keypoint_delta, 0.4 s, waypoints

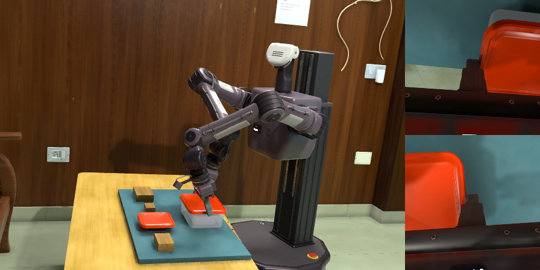R 37 660 1913, -36 93 4, -26 -14 96, 0. L 87 659 1706, 34 94 7, -26 2 97, 0. Base. Camera 751, 2 21 98, 100 -9 0

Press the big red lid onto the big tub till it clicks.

R500499505499500494497499502 L503499492498500504498500504 B500501500
